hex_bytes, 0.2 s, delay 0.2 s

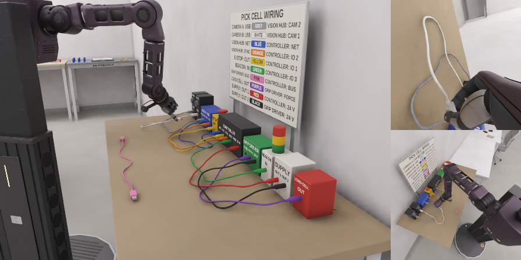R -93 355 1305, 58 81 11, -19 0 98, 5, tips 13 28 104, 13 53 106, 6 38 52, -8 36 47, -18 35 43. Base. Camera 417, -1 30 95, 100 2 0

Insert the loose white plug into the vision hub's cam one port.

7FE807805800800800FFF8008008008008008008008008008008008008008008008117A4841
